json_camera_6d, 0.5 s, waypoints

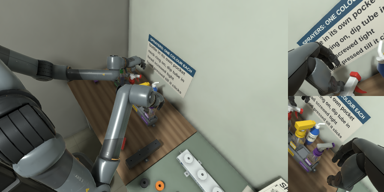R 31 56 765, -10 64 76, 64 -54 54, 33, tips 17 22 123, 26 72 124, 6 71 124, -15 71 121. L -29 -167 1015, 23 37 90, -70 70 -11, 41, tips 16 -18 123, 26 -76 125, 6 -76 124, -15 -76 121. Base. Camera 907, 9 -64 -77
{"right": {"position": [0.031, 0.056, 0.765], "rotation": [-0.759, -0.545, 0.357, 0.644, -0.545, 0.537], "gripper": 0.033, "thumb": [0.017, 0.022, 0.123], "index": [0.026, 0.072, 0.124], "middle": [0.006, 0.071, 0.124], "ring": [-0.015, 0.071, 0.121]}, "left": {"position": [-0.029, -0.167, 1.015], "rotation": [0.674, 0.607, -0.421, -0.704, 0.701, -0.115], "gripper": 0.041, "thumb": [0.016, -0.018, 0.123], "index": [0.026, -0.076, 0.125], "middle": [0.006, -0.076, 0.124], "ring": [-0.015, -0.076, 0.121]}, "base": [0.000, 0.000, 0.000]}

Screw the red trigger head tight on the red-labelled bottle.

{"right": {"position": [0.031, 0.056, 0.764], "rotation": [-0.763, -0.540, 0.356, 0.639, -0.547, 0.541], "gripper": 0.033, "thumb": [0.017, 0.022, 0.123], "index": [0.026, 0.072, 0.124], "middle": [0.006, 0.071, 0.124], "ring": [-0.015, 0.071, 0.121]}, "left": {"position": [-0.038, -0.153, 0.976], "rotation": [0.732, 0.563, -0.383, -0.667, 0.705, -0.240], "gripper": 0.041, "thumb": [0.017, -0.018, 0.123], "index": [0.026, -0.076, 0.125], "middle": [0.006, -0.076, 0.124], "ring": [-0.015, -0.076, 0.121]}, "base": [0.000, 0.000, 0.000]}
